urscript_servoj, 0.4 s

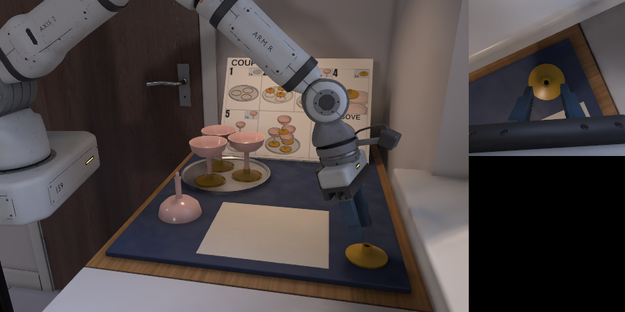R joints 11 52 80 -12 29 -153, 755 -161 68, 31 -16 -94, -48 -88 0, 40. Torso joints 553. Camera 582 -761 422, -6 93 -35, 100 6 -2
servoj([0.1974, 0.9141, 1.3931, -0.2045, 0.5048, -2.6774])
rq_move(163)
set_torso([0.553])

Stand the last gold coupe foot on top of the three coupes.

servoj([0.2026, 0.9868, 1.3292, -0.1907, 0.5015, -2.7016])
rq_move(191)
